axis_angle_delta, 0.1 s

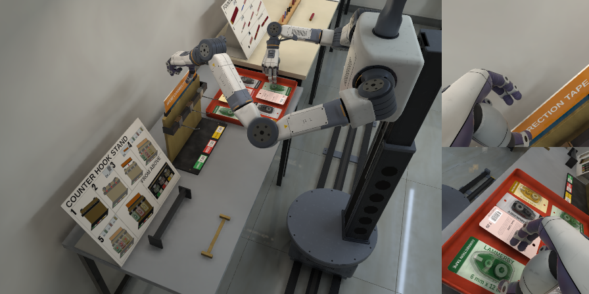R 384 -398 71, -17 3 -99, 14 99 0, 53, tips 15 13 124, 23 81 126, 6 80 125, -10 40 66, -22 39 60. L 718 44 346, 23 -5 -97, -91 34 -24, 48, tips 15 -16 124, 24 -78 125, 6 -79 125, -10 -40 66, -22 -39 60. Base. Camera 343 1162 1182, 14 -68 -72, -98 -19 0

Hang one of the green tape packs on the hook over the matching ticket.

right position: 0.0 0.1 0.0; rotation: -0.11 0.26 0.96 0.4; gripper: 5.3; thumb: 0.0 0.0 0.0; index: 0.0 0.0 0.0; middle: 0.0 0.0 0.0; ring: 0.0 0.0 -0.1; little: 0.1 0.0 -0.1
left position: -1.6 1.5 0.6; rotation: -0.06 -0.91 -0.41 21.5; gripper: 5.0; thumb: 0.0 0.1 0.0; index: 0.0 -0.1 0.0; middle: 0.0 -0.1 0.0; ring: 0.0 0.0 0.0; little: 0.0 0.0 0.0
base: 0.0 0.0 0.0
